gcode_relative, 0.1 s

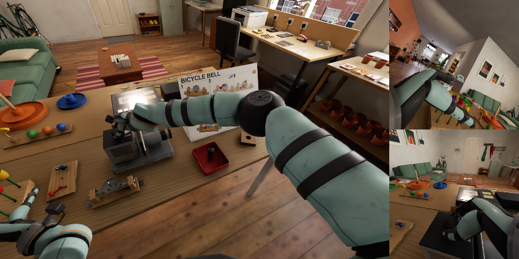R 557 225 179, -12 65 -75, 99 16 -2, 25, tips 13 20 104, 17 58 105, 4 58 105. L 329 411 209, 86 51 -9, 47 -83 -29, 81, tips 13 10 103, 18 -89 104, 3 -89 105. Base. Head -6 38. Camera 154 -7 592, 69 -8 -72, -10 -99 2

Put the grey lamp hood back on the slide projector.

T1 G91 G1 X0.0 Y-0.2 Z-4.4 A0.0 B0.0 C0.0 S10.0
